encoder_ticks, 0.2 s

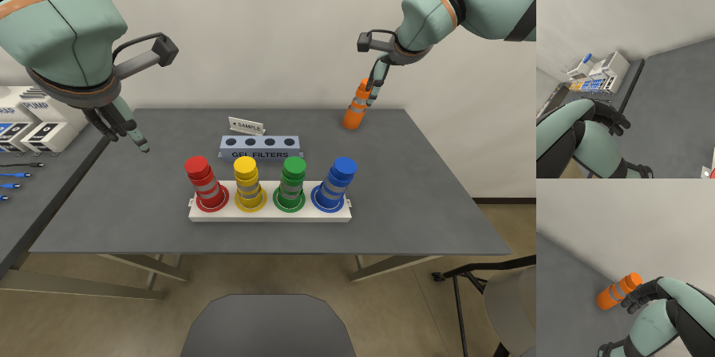R joints 128 72 -105 99 -122 83 -129, 594 -249 210, 0 0 -100, 94 -34 0, 53, tips 13 7 105, 18 72 105, 4 72 105. L joints 154 73 -116 130 -119 120 -90, 402 231 236, -1 0 -100, -50 -87 0, 53, tips 13 -6 104, 18 -72 105, 3 -72 105. Torso joints 191. Base. Head 0 43. Camera 174 0 440, 59 0 -81, 0 -100 0
3501,2866,854,3178,665,2989,580,53,13,7,105,18,72,105,4,72,105,3802,2883,731,3522,698,3415,1024,53,13,-6,104,18,-72,105,3,-72,105,191,0,0,2048,2048,2538

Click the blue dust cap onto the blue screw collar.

done
